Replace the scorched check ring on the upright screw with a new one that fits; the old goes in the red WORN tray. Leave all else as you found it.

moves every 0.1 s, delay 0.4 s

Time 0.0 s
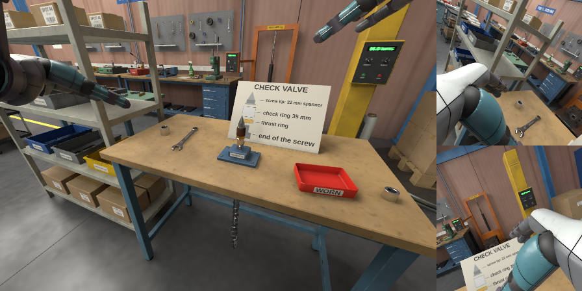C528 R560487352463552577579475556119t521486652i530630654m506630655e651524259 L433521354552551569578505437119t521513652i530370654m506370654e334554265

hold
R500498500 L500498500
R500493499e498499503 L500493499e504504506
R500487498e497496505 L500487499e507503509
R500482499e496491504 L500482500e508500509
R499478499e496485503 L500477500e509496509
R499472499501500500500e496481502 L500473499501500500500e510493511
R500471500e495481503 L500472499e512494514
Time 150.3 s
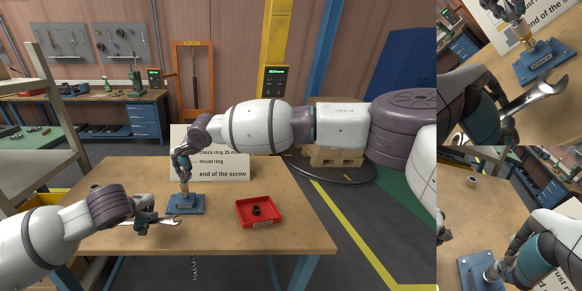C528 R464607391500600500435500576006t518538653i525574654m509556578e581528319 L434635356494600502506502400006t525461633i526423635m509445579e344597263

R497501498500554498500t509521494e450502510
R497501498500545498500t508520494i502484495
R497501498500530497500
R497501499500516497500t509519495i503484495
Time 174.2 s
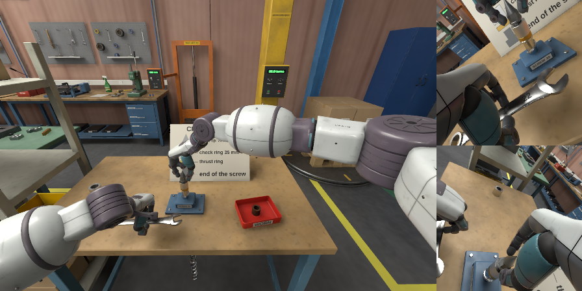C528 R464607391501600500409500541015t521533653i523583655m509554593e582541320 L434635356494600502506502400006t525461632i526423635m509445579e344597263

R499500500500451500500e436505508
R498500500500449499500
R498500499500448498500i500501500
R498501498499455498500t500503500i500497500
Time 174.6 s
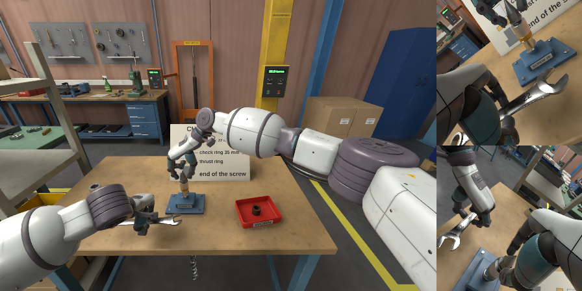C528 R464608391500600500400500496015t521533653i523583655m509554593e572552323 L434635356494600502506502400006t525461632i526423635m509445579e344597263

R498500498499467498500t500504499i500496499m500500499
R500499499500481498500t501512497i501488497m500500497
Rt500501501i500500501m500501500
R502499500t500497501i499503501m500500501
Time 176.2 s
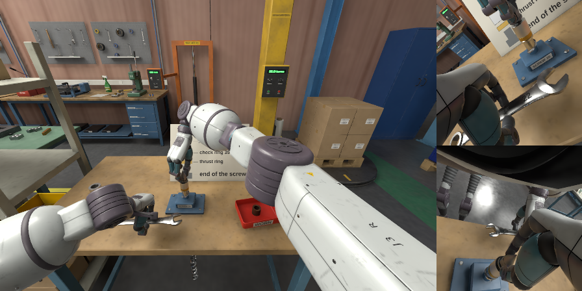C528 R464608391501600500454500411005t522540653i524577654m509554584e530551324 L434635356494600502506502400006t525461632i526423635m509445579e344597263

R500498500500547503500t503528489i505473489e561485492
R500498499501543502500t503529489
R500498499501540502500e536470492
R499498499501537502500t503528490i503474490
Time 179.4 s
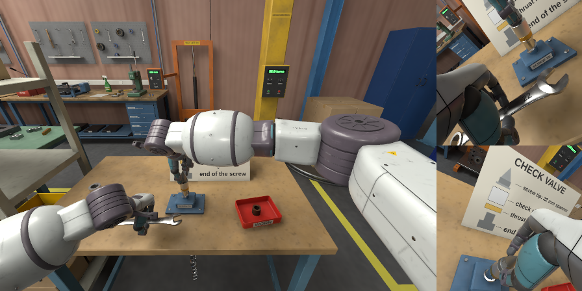C528 R464608390501600499526500597015t521533653i523583655m509555588e565539324 L434635356494600502506502400006t525461632i526423635m509445579e344597263

R499498501500464502500e510480495
R500499501500468502500m500500501e508502498
R501499501499468502500
R502500501499468502500
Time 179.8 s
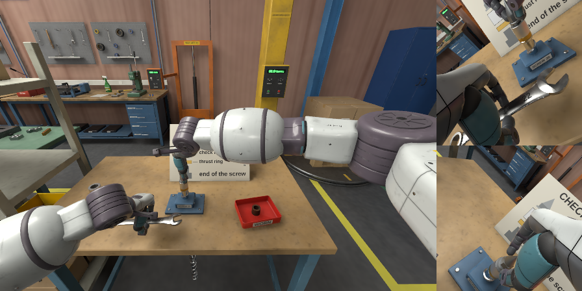C528 R464608391502600499456501590016t521533653i523584655m509555591e579535321 L434634356494600502506502400006t525461632i526423635m509445579e343597263

R501501501499468501500e497534503
R500501501499467501500
R498500500499464501500
R499501500499462500500e470528507
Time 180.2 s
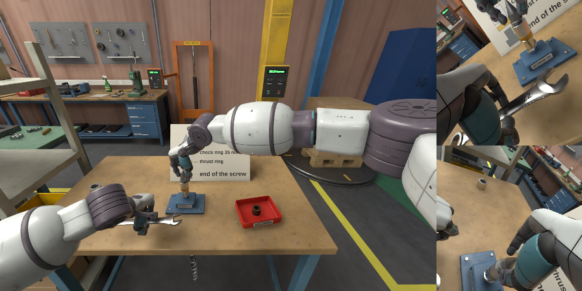C528 R464607391501600501419501559016t521533653i523584655m508555592e583534320 L434634356494600502506502400006t525461632i526423635m509445579e344597263

R499500500500459500500
R499500500500455500500e449511508
R499502499499452499500
R498500499499449499500
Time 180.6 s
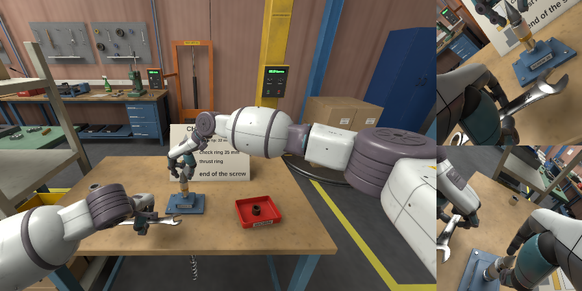C528 R464607391500600500401500516016t521533653i523584655m508555592e579547321 L434634356494600502506502400006t525461632i526423635m509445579e344597263

R498501498500448498500
R498501498500455498500t501503500i500497500e418488496 Lt501491497
R499500498500467498500t501504499i500496499
R500499499500481498500t501512497i501488497m500500497
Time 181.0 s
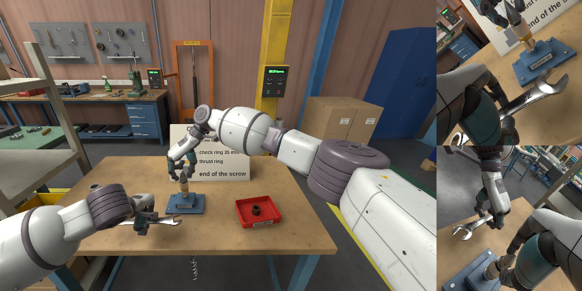C528 R464608391499600501410500456016t521533653i523584655m508555592e560553324 L434634356494600502506502400006t525461632i526423635m509445579e344597263

Rt500501500i500499500m500500501
R501500499500498498500t500496501i500504501m500500501
Rt501508498i501492498m500500499
Rt502521494i503478493m500499496
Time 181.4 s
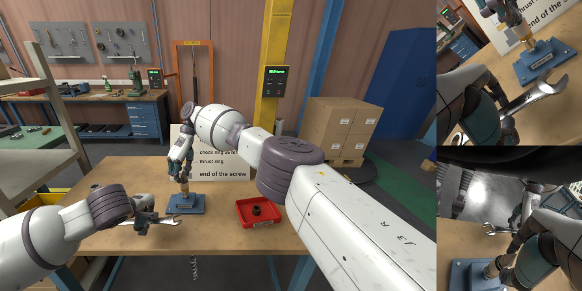C528 R464608391498600500452499413012t521535653i523582654m508555592e532551324 L434635356494600502507502400006t525461633i526423635m509445579e345597263

Rt503528490i505473490m500500496
Rt502519494i503481494m500500496
Rt501513497i501488497m500500496
Rt501510497i500490497m500500496
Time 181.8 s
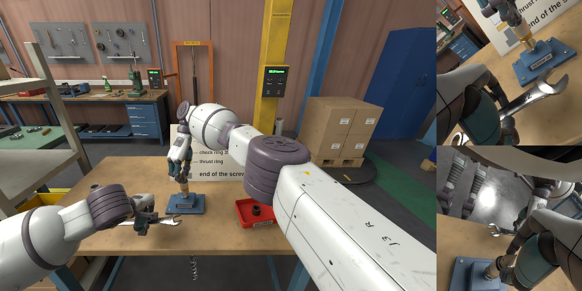C528 R464608391500600500458500409009t522537652i524580654m508555592e527550323 L434635356494600502506502400006t525461633i526423635m509445579e344597263

Rm500500496
Rt501511497m500500496
hold
Rt501512497i502488497m500500497
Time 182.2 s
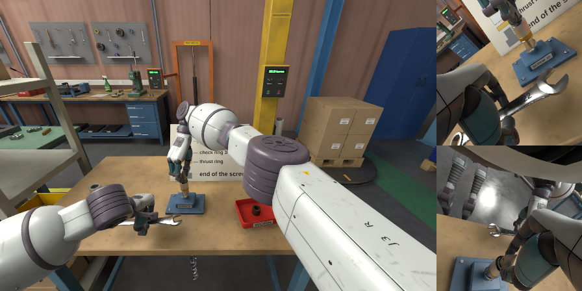C528 R464608391500600500458500409006t522539652i524577654m508554586e526550323 L434635356494600502506502400006t525461633i526423635m509445579e344597263

R500500500500505500500
R500500501500512500500m500501498
R501500501500526500500t501514496i502487496e548505507
R501499501500540500500t501513497i502489497
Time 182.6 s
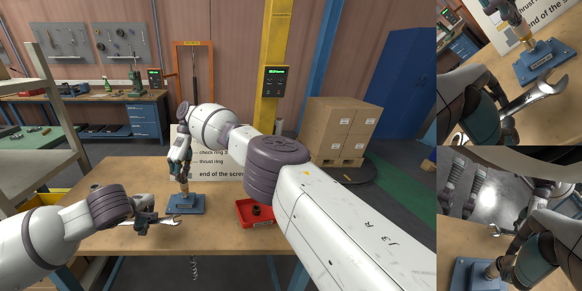C528 R464608391500600500458500409006t522539652i524577654m509555581e526550323 L434635356494600502506502400006t525461633i526423635m509445579e344597263

R502499501500550501500t500518495i502484495e585508502
R502498500500553502500t501521494i502481494
R501498500500552503500t502524492i504477492e575496493
R500498500500548503500t502526491i504474490e561482491
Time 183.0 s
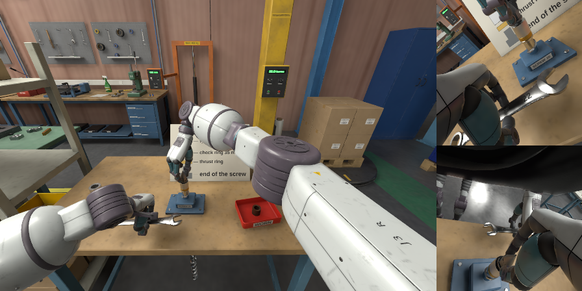C528 R464608391501600500443501418007t523539652i524577654m509555579e536551324 L434635356494600502506502400006t525461633i526423635m509445579e344597263

R500499499500544502500i504475490
R500499499501540502500i504476491e537469491
R499499499501536502500t503525492i504477492
R499499499501533502500t503524492i504478492
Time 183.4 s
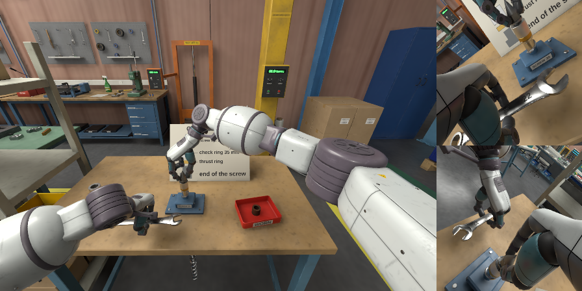C528 R464608391503600500403502475006t522540653i524577654m509555579e566552324 L434634356494600502506502400006t525461633i526423635m509445579e344597263

R499499499500532501500t503522493i504480493e504459495
R499500499500531501500t503521494i503482494
R499500499501530500500t503519494e497474497
R499500499501530500500t504519494i502484494e499498500
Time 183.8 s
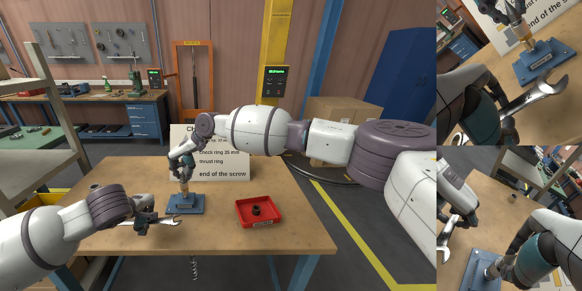C528 R464608391501600499405501532006t521540653i524577654m509555579e580540321 L434635356494600502506502400006t525461633i526423635m509445579e344597263

R499500499500531500500t505518495i502484495e498515503
R499500500500537499500e493531506
R498500500500544499500e484537508
R498500499501550499500
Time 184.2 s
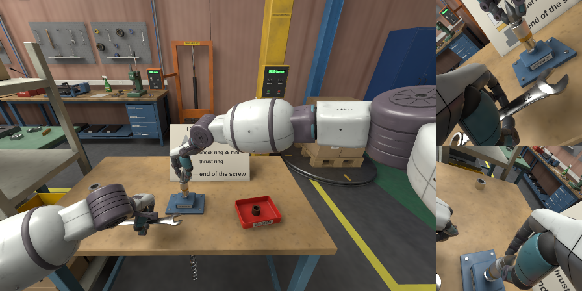C528 R465608391500600499427501569006t520539653i524577654m509555579e581526319 L434635356494600502506502400006t525461633i526423635m509445579e344597263

R498500499501555498500
R498500500501549498500t502509498i501492498e451498509
R498500500500536498500t499500500i500499500
R498500500500521498500t501500500i500501500
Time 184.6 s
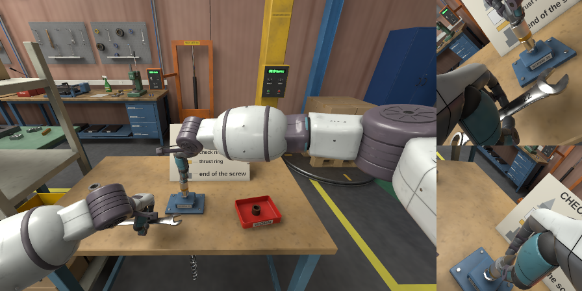C528 R465608391499600498471501596006t521539653i524577654m509555579e578536321 L434634356494600502506502400006t525461633i526423635m509445579e344597263

Rt501499500
hold
Rt502499500i500500499
Rt502496500i500504500
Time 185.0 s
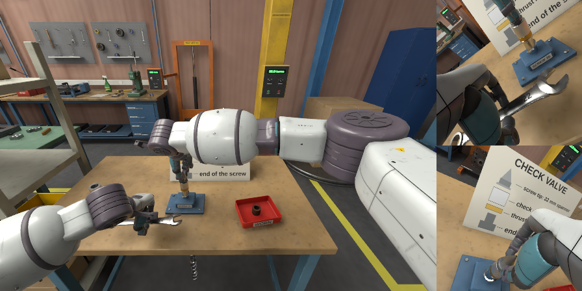C528 R465607390498600500534501594007t520539653i523578655m509555579e564538324 L434634356494600502506502400006t525461633i526423635m509445579e344597263

R500500500500501499500
Rt501497500m500500501
Rm500499507
R501500500500495500500i499500500m500498509
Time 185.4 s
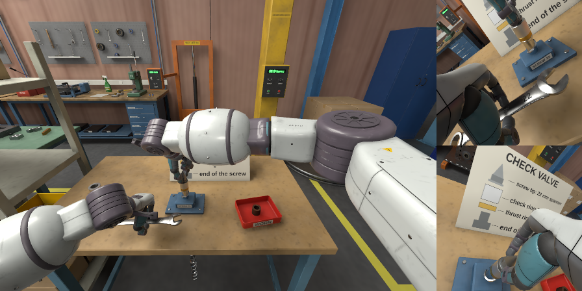C528 R464607390499600500542500591010t520537653i524579655m509555579e561538324 L434634356494600502506502400006t525461633i526423635m509445579e344597263

R501500500500488500500m500499509
R501500500500475500500m500500503e526497496
R500500500500458501500m500500503
R501499501500449501500i500501500m500500503e547501491
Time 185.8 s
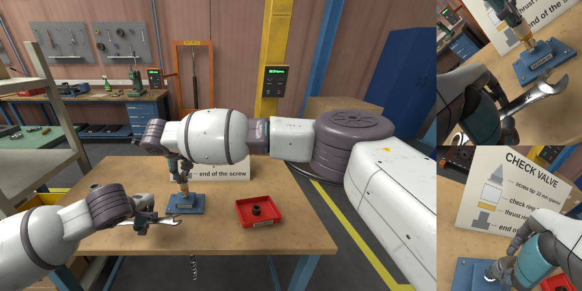C528 R464607390500600500542500591015t522533653i524583655m509555581e560538324 L434634356494600502506502400006t525461633i526423635m509445579e344597263

R502500500500450501500e542501491
R501498501500454502500m500501502e532497492
R499499500500459502500
R499499501500464502500i500499500e514498496
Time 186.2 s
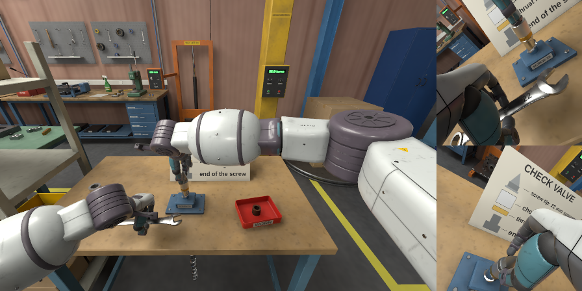C528 R464608391501600500510500600014t522533653i523583655m509554589e569538323 L434635356494600502506502400006t525461633i526423635m509445579e344597263

R500500500500467502500m500500501e508491497
R500498501500468502500e503498499
R500498501499468502500
R500500501499468501500
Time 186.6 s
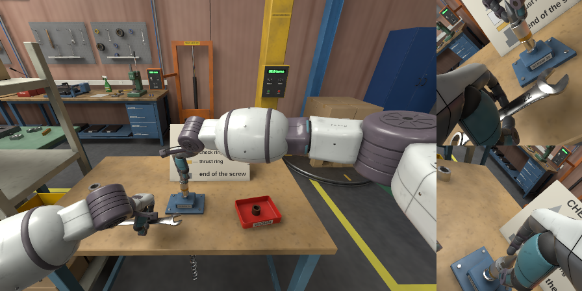C528 R464608391502600500447501585015t522533653i523584655m509554592e581538320 L434635356494600502506502400006t525461633i526423635m509445579e344597263

R500500501499468501500
R499500500499466501500e483529505
R499500500499462500500
R499500500500460500500
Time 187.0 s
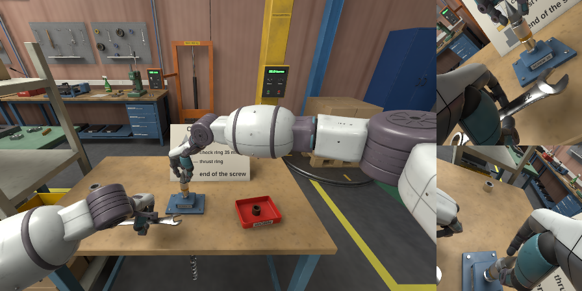C528 R464608391501600501415500552015t522533653i523583655m509554593e583538320 L434635356494600502506502400006t525461633i526423635m509445579e344597263

R498500500500457500500e452514508
R499500500500453499500
R498499500499449499500
R498502498499448499500e415492504
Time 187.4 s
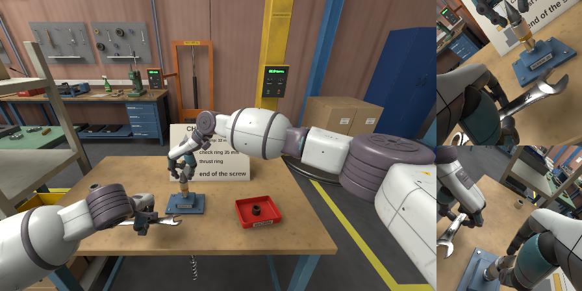C528 R464608391500600500400500507015t522533653i523583655m509554593e577550322 L434634356494600502506502400006t525461633i526423635m509445579e344597263

R497501498500452498500t500503500i500497500
R499499499500463498500t500505499i500495499m500500499
R499499498500477498500t499500500i500499500m500501500
R501499499500490498500t500502500i500498500
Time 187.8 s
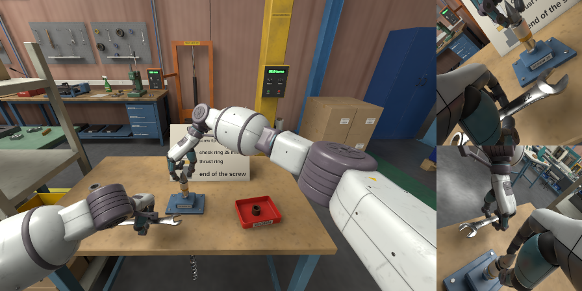C528 R464608391499600501416500445015t522533653i523583655m509554593e555555325 L434635356494600502506502400006t525461633i526423635m509445579e344597263

Rt500509498i501491498m500500498
R501500500500499498500t502516496i503484496m500499496
Rt502518495i503481494
Rt503528490i505471489m500500496
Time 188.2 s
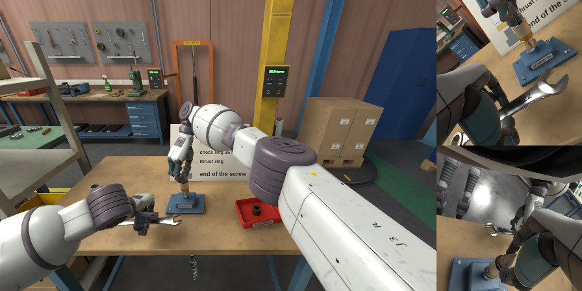C528 R464608391498600500455499411010t522536653i523580654m509554592e529551323 L434635356494600502506502400006t525461633i526423635m509445579e345597263

R501500500500503500500t503528489i505472488m500500496
R501499500500511500500t503529489i505471488m500500496
R501499501500522500500t504528490i505472489m500500496
R501499501500536500500t504527490i505473489m500500496e567507505
